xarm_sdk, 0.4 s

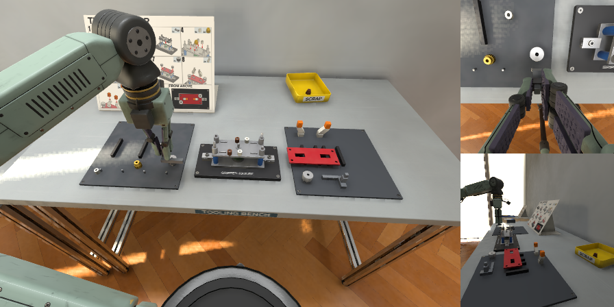R 592 165 952, 0 -1 -100, -4 -100 1, 11. Base. Camera 236 1 1320, 68 1 -73, 1 -100 0
arm.set_servo_cartesian([592.0, 165.4, 951.5, 179.6, 0.0, -2.2])
arm.set_gripper_position(80)
base.move(0.0, 0.0, 0.0)

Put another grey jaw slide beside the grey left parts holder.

arm.set_servo_cartesian([579.7, 205.5, 898.3, 179.9, 0.0, -2.2])
arm.set_gripper_position(53)
base.move(0.0, 0.1, 0.0)
